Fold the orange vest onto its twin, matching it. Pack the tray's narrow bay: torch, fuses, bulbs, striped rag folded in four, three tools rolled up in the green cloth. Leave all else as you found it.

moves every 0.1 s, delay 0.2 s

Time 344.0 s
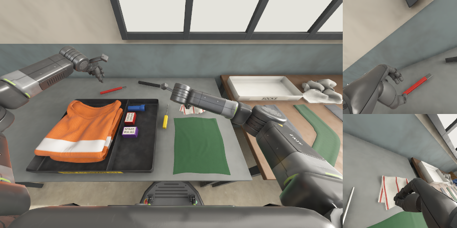C553 R523621360503600503560496580000t516545625i524551626m506548625r490541560l479540554e580581307 L397600396496599513533514407034t515478624i524429625m506429625r490459566l478461559e384550290 E500550

R501497500t500504498i499497499r500501498l500501498
Rt500501499i499498499m500502500r500500497l500500498
R501499499r500500499
Rt501501499i500498499m500502501
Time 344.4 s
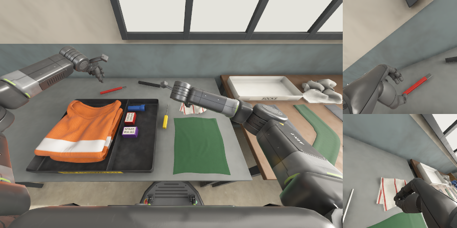C553 R523619360503600504559495580000t515545624i524551626m505548624r490541562l479540556e580580308 L397600396496599513533514407034t515478624i524429625m506429625r490459566l478461559e384550290 E500550

hold
R501500499500501500500t501500499i500499500m499503501
R501503499501504500500t501493501i501505501m499508502r500500502l501500502
R501507499501509500500t500486501i501512501m500515502r500499503l501499502e491502502
R501511499501512499500t500485501i500512500m501514501r500499503l500499503
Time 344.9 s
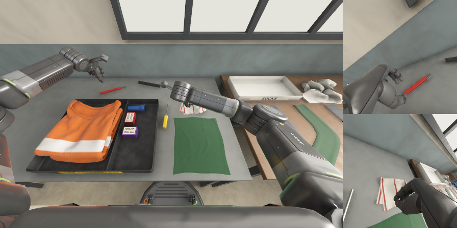C553 R523619360503600504560495580000t516544623i525552626m505550624r490541562l478540556e580580308 L397600396496599513533514407034t515478624i524429625m506429625r490459566l478461559e384550290 E500550

R501513499501513499500m501508500r500500502l500500502
R501515499501512499500t500496500i499504500
R501515499501510500500i499501500r500500501
R501515499500507500500
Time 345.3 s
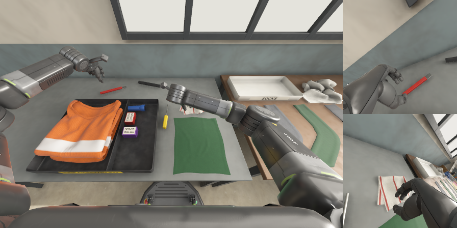C553 R523624360505600505573493568021t516529624i525564626m505565626r490540565l479539559e574582308 L397600396496599513533514407034t515478624i524429625m506429625r490459566l478461559e384550290 E500550

R501512498500505500500t499501500
R501510498m501499499
R501506499
hold
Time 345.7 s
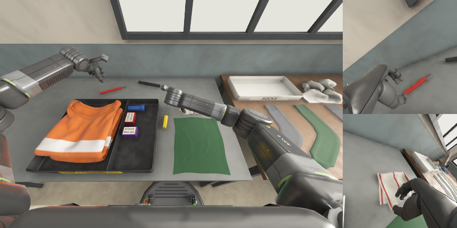C553 R523629360506600504578493562021t516529624i524564626m505565626r490540566l479539559e572585307 L397600396496599513533514407034t515478624i524429625m506429625r490459566l478461559e384550290 E500550

hold
R500499499
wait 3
R501500499
R501501499
R501502499
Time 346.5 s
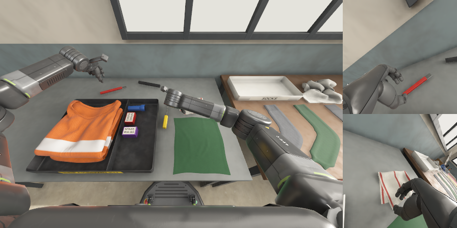C553 R523631360506600504578493562020t515529624i524564626m506564625r490540566l479539559e572586307 L397600396496599513533514407034t515478624i524429625m506429625r490459566l478461559e384550290 E500550

R501502499
R501503499
R501503499
R501503499
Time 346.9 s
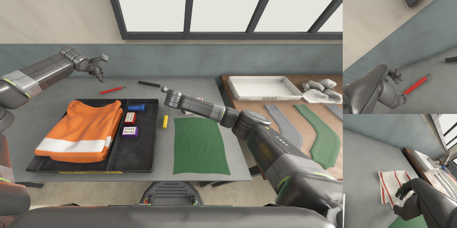C553 R523632360506600504578493562020t515529624i524564626m506564625r490540566l479539559e572586306 L397600396496599513533514407034t515478624i524429625m506429625r490459566l478461559e384550290 E500550

R501502499
R501502499
R502503499
hold
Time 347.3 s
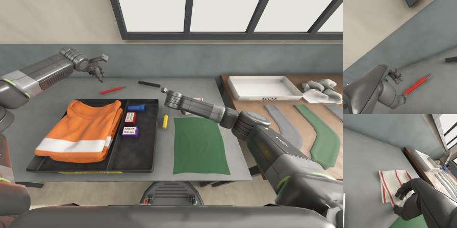C553 R523633360506600504578493562019t515530624i524564626m506564625r490540566l479539559e572587306 L397600396496599513533514407034t515478624i524429625m506429625r490459566l478461559e384550290 E500550

Rt500500501
Ri499499499
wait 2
R502503499t501499500
Rt500505500i500496500m500496500
R502502499
Rt500505500m500496500
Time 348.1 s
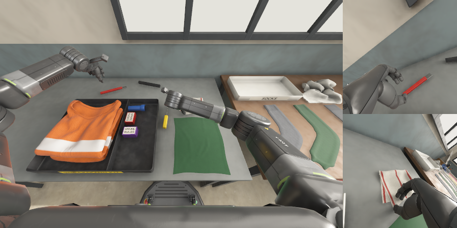C553 R523633360505600504578493562018t515530624i523563625m506564625r490540566l479539559e572587307 L397600396496599513533514407034t515478624i524429625m506429625r490459566l478461559e384550291 E500550

Rt501505500i500496500m500496500
R502502499t501504500m500496500
Rt500504500i500496500m500495500
Rt500504500i500495500m500495500
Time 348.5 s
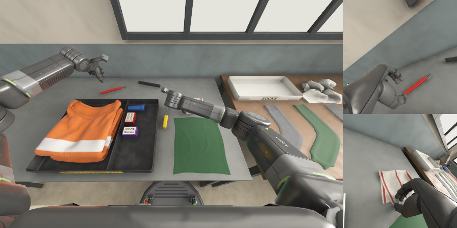C553 R523633360505600504578493562008t515536624i523559625m506559625r490540566l479539559e572587306 L398600396496599513533514407034t515478624i524429625m506429625r490459566l478461559e384550291 E500550

Rt500504500m500495500
Rt500505500i500495500m500495500
R501503499t500505500i500494500m500495500
Ri500494499m500494500
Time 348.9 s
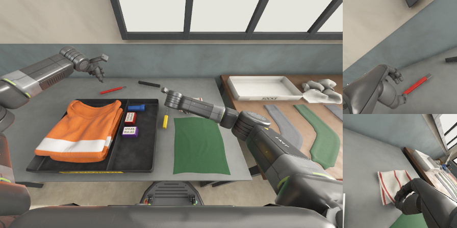C553 R523633360506600505578493562000t515542624i524554626m506552625r490540566l479539559e572587306 L398600396496599513533514407034t515478624i524429625m506429625r490459566l478461559e384550291 E500550

R501502499t501507497i499495498m499496498
Rt502521492i497490496m498490494r500500498l500500498
Rt504533484i495485493m498484490r500500497l501500497
R502502498t505535481i494483491m499483489r500500497
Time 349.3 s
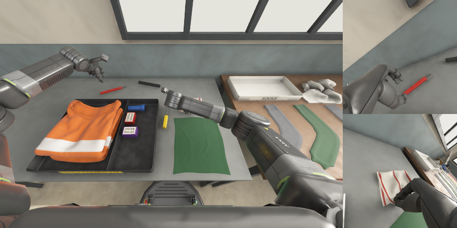C553 R523633360506600505578493562000t515544625i524549625m506549626r490540566l479539559e571587307 L397600396496599513533514407034t515478624i524429625m506429625r490459566l478461559e384550291 E500550

R502502498t505532482i494483492r500500497l501501497
Rm499485490r500500497
Rr500500497l500500498
R501502499r500500497l500500498
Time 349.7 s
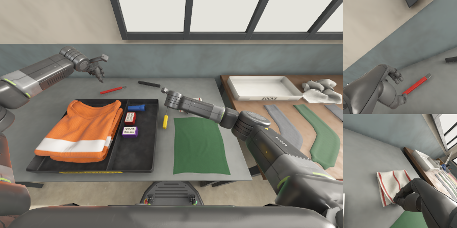C553 R523633360506600505578493562000t515549623i525549625m506547625r490540562l479539556e572587306 L398600396496599513533514407034t515478624i524429625m506429625r490459566l478461559e384550291 E500550

R501503499l500500498
Rr500501497l500501498
hold
R501502499l500501499
Rr500501499l500501499
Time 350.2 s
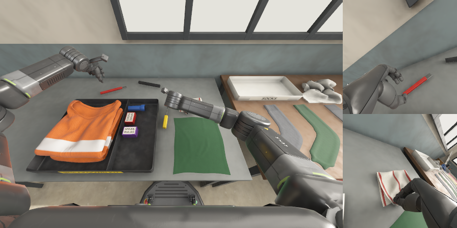C553 R523633360506600505578493562000t515549623i525548625m506547625r490541557l478541552e572587306 L397600396496599513533514407034t515478624i524429625m506429625r490459566l478461559e384550291 E500550

hold
Rr499501499
Rr499502499
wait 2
R501498500
R501496500500499500500
R502491500500498500500
R503487501500497500500
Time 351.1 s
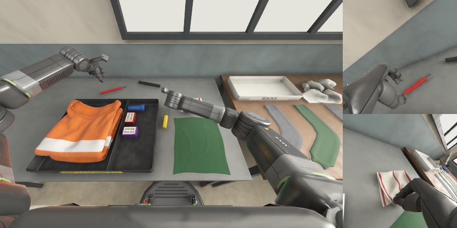C553 R523633361506600504578493562000t515549623i525548625m506547625r490543556l478542551e572587307 L397600396496599513533514407034t515478624i524429625m506429625r490459566l478461559e384550291 E500550

R503484501500496500500
R502484501500496500500
R502484502501496500500
R502485502501497500500t500494501i499502500m501503500r500499503l501499503
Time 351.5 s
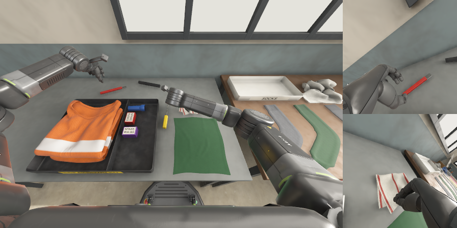C553 R524628361506600505575493566000t515549623i525548625m506547625r490543556l478542551e574585307 L397600396496599513533514407034t515478624i524429625m506429625r490459566l478461559e384550290 E500550

R502487501500497500500r500498506l501498505
R502490500500498500500t500499500i498499499m500501500r500498507l501498506
R502494500t501517492i497490496m499492496r500500499l500501499
Rt501514493i497491496m499493496r500501497l501501498
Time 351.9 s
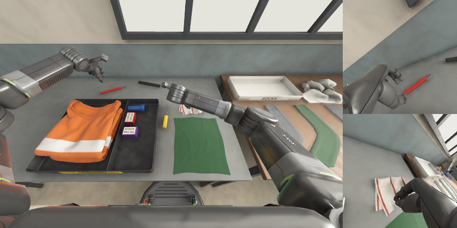C553 R524623362506600505572492569000t516546624i525552626m506550625r490541560l479540555e575583308 L397600396496599513533514407034t515478624i524429625m506429625r490459566l478461559e384550290 E500550

Rt500504497i499496498m499498499
Rt500497500i499499500m499501501r500501497l500501498
Rt500498500i500499500r500501498
R501499499500501500500t500497500i500501500m499503501r500500499l500500499
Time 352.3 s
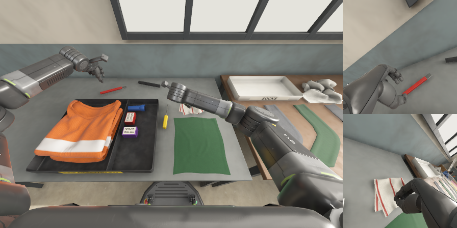C553 R525622362506600506572492569000t515547622i525551625m505549624r490542559l479541554e575582308 L397600396496599513533514407034t515478624i524429625m506429625r490459566l478461559e384550290 E500550

R501499498500503500500t500487502i501510502m500512502r500498503l501498502
R501500497500507499500t500476501i501519501m499523502r500499503l501498505
R502501496501510499500t500476501i500517500m501522501r500499507l500499506e492496504
R502502496501511500500i499514499m501514499l500499505e493488507
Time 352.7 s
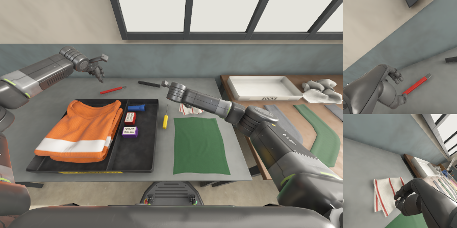C553 R525623362506600505575492566012t515534624i526561627m504561627r490541560l479540554e574583308 L397600396496599513533514407034t515478624i524429625m506429625r490459566l478461559e384550290 E500550

R503502497500512500500i499507499r500499505e494482509
R502504497500513500500m501501499r500500502e492482509
R502506497500513500500r500500501e491485508
R502508497500511500500t500501501i499500500e491489506
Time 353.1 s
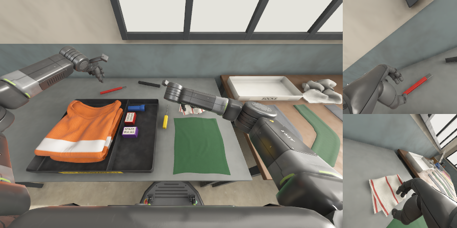C553 R525624361508600505583491554041t515519624i525574626m505575626r490540566l479539559e572579310 L397600396496599513533514407034t515478624i524429625m506429625r490459566l478461559e384550290 E500550

R502511497500510501500m501499500e492493504
R501512498499508501500e493496502
R501511498499506501500e494497502
R501506499e497498501
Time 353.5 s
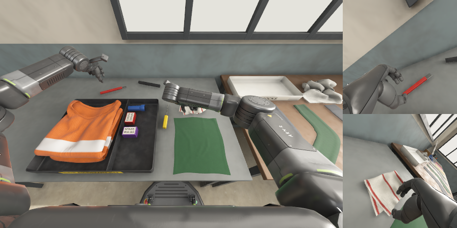C553 R526629360508600503591492540040t515519625i524574626m506574625r490540566l479539559e569574313 L398600396496599513533514407034t515478624i524429625m506429625r490459566l478461559e384550290 E500550

R501502499500501501500e499499500
hold
hold
hold
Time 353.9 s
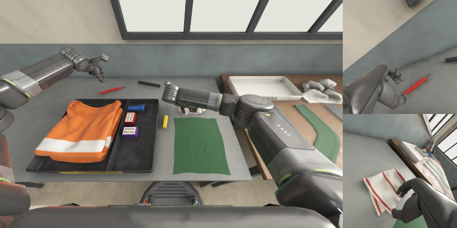C553 R526630360507600503592493537039t515520625i524574626m507574625r490540566l479539559e568573313 L397600396496599513533514407034t515478624i524429625m506429625r490459566l478461559e384550290 E500550

R500502500501500497500
R499503501502500495500e490497503
hold
hold
R501499499
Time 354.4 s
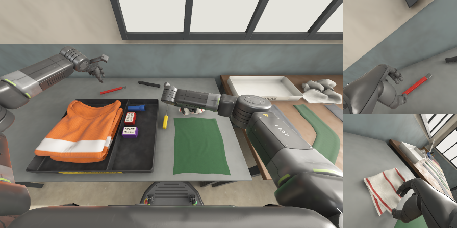C553 R525632360510599504592489537039t515520625i524574626m507574625r490540566l479539559e566573313 L397600396496599513533514407034t515478624i524429625m506429625r490459566l478461559e384551290 E500550

hold
hold
hold
hold
R501500499
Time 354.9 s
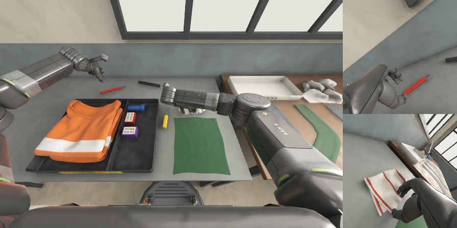C553 R525631360511599504592488537039t515520625i524574626m507574625r490540566l479539559e566572313 L397599396496599513533514407034t515478624i524429625m506429625r490459566l478461559e384550290 E500550

R501502499
R502503499
R501502499
R502502499
Rt499500500
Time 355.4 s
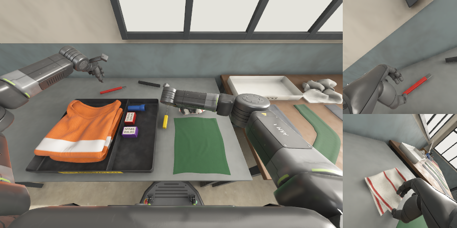C553 R525632360511599504592488537039t515520625i524574626m507574625r490540566l479539559e566573313 L397599395496599513533514407034t515478624i524429625m506429625r490459566l478461559e384550290 E500550

R502502500
hold
R501502499
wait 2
Rt500505500i500493500m500495500
hold
